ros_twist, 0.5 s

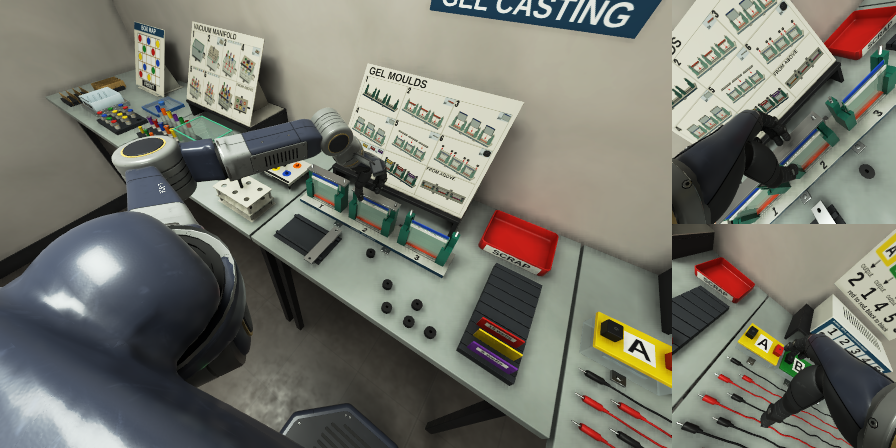R 452 -360 203, 0 0 -100, 100 0 0, 96, tips 15 -12 123, 21 106 124, 4 106 125, -13 107 122, -28 104 102. L 566 297 142, -1 1 -100, -98 21 1, 37, tips 15 -21 125, 24 -73 125, 6 -73 126, -10 -40 66, -22 -40 59. Base. Head 37 49. Camera 96 46 617, 52 40 -75, 60 -80 0

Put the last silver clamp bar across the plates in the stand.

right_twist: {linear: {x: 0.000, y: 0.001, z: 0.000}, angular: {x: 0.00, y: 0.00, z: 0.00}}
right_gripper: {position: 0.096}
right_thumb: {thumb_x: 0.000, thumb_y: 0.000, thumb_z: 0.000}
right_index: {index_x: 0.000, index_y: 0.000, index_z: 0.000}
right_middle: {middle_x: 0.000, middle_y: 0.000, middle_z: 0.000}
right_ring: {ring_x: 0.000, ring_y: 0.000, ring_z: 0.000}
right_little: {little_x: 0.000, little_y: 0.000, little_z: 0.000}
left_twist: {linear: {x: -0.114, y: 0.046, z: -0.061}, angular: {x: -0.01, y: -0.01, z: -1.21}}
left_gripper: {position: 0.038}
left_thumb: {thumb_x: 0.000, thumb_y: 0.000, thumb_z: 0.000}
left_index: {index_x: 0.000, index_y: 0.000, index_z: 0.000}
left_middle: {middle_x: 0.000, middle_y: 0.000, middle_z: 0.000}
left_ring: {ring_x: 0.000, ring_y: 0.000, ring_z: 0.000}
left_little: {little_x: 0.002, little_y: 0.002, little_z: 0.001}
cmd_vel: {linear: {x: 0.000, y: 0.000}, angular: {z: 0.000}}
head: {pan: 0.00, tilt: 0.00}
